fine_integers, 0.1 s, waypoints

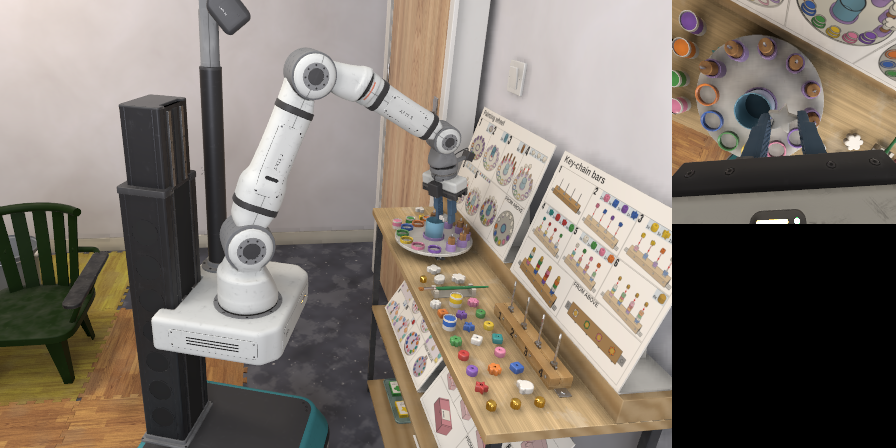R 533 287 110, 13 15 -98, 76 -65 0, 31. Base. Camera 473 -1038 655, -16 90 -41, 98 18 2
53288,28748,11041,-27703,-12705,-2802,3072,0,0,0

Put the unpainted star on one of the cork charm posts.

50776,38072,10867,-28719,-10372,-2973,2603,-27,1,-2
